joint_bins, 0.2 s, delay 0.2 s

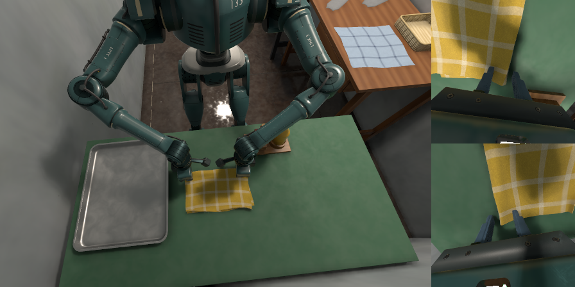R joints 79 34 -107 90 -101 66 -34, 478 -160 26, 3 1 -100, 100 6 3, 40. L joints 78 16 -107 78 -98 68 -31, 485 52 23, 1 0 -100, -99 10 -1, 40. Torso joints 414. Base. Camera 714 -54 796, -42 2 -91, 11 99 -2

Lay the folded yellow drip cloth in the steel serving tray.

127 127 128 126 128 127 127 94 127 127 128 126 128 127 127 92 128 128 128 128
